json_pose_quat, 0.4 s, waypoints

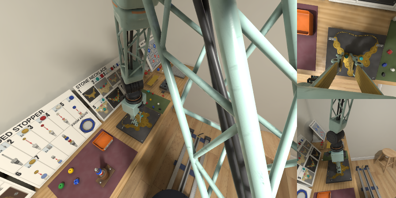R 345 525 45, -1 1 -100, 100 1 -1, 21. Camera 47 251 730, 56 34 -75, 52 -85 0
{"arm": {"position": [0.345, 0.525, 0.045], "rotation": [0.005, -0.705, -0.710, 0.000], "gripper": 0.021}}

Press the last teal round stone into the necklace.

{"arm": {"position": [0.345, 0.525, 0.057], "rotation": [0.005, -0.705, -0.709, -0.001], "gripper": 0.000}}
